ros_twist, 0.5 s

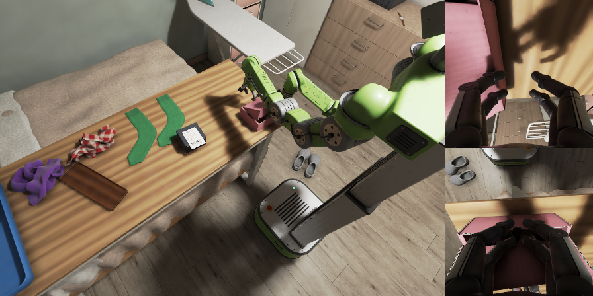R 451 -15 95, 11 9 -99, 1 100 9, 12, tips 18 -14 147, 18 14 147, -18 14 147, -18 -13 147. L 642 -19 88, 5 -28 -96, 100 -2 6, 43, tips 18 28 147, 18 -30 147, -18 -28 147, -18 28 147. Base. Camera 9 772 1057, 39 -36 -85, -62 -78 5

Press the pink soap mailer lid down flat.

right_twist: {linear: {x: 0.000, y: 0.000, z: 0.000}, angular: {x: 0.00, y: 0.00, z: 0.00}}
right_gripper: {position: 0.012}
right_thumb: {thumb_x: 0.000, thumb_y: 0.000, thumb_z: 0.000}
right_index: {index_x: 0.000, index_y: 0.000, index_z: 0.000}
right_middle: {middle_x: 0.000, middle_y: 0.000, middle_z: 0.000}
right_ring: {ring_x: 0.000, ring_y: -0.002, ring_z: 0.000}
left_twist: {linear: {x: -0.082, y: 0.002, z: 0.066}, angular: {x: 0.00, y: -0.01, z: 0.00}}
left_gripper: {position: 0.043}
left_thumb: {thumb_x: 0.000, thumb_y: 0.000, thumb_z: 0.000}
left_index: {index_x: 0.000, index_y: 0.007, index_z: -0.001}
left_middle: {middle_x: 0.000, middle_y: 0.000, middle_z: 0.000}
left_ring: {ring_x: 0.000, ring_y: 0.000, ring_z: 0.000}
cmd_vel: {linear: {x: 0.000, y: 0.000}, angular: {z: 0.000}}
